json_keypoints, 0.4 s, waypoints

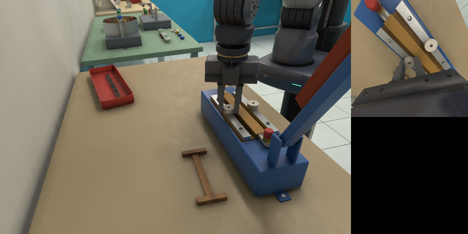R 564 91 99, 0 1 -100, -58 82 1, 25. Base. Camera 983 391 399, -54 -65 -54, -74 67 -5
{"arm": {"points": [564.0, 89.9, 218.6, 576.8, 72.1, 98.5, 550.6, 109.0, 98.8]}, "base": [0.0, 0.0, 0.000]}

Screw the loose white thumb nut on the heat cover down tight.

{"arm": {"points": [564.6, 89.8, 218.9, 569.4, 81.8, 98.9, 559.0, 98.9, 99.0]}, "base": [-0.1, 0.0, 0.000]}
